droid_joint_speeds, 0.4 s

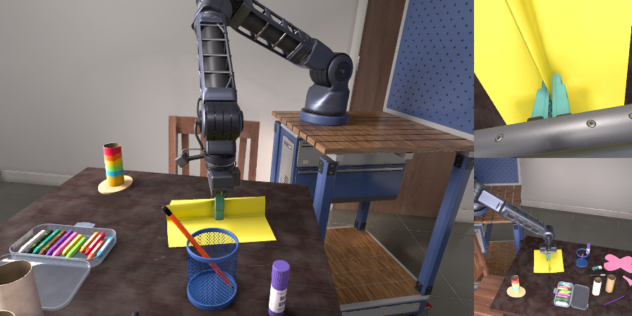R joints -13 65 52 94 -61 54 -90, 666 481 13, 0 0 -100, -2 -100 0, 2. Camera 760 1106 390, -19 -92 -35, -98 19 4

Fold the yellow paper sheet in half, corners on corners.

[0.07, -0.09, 0.09, 0.05, 0.07, 0.00, -0.04, 0.96]
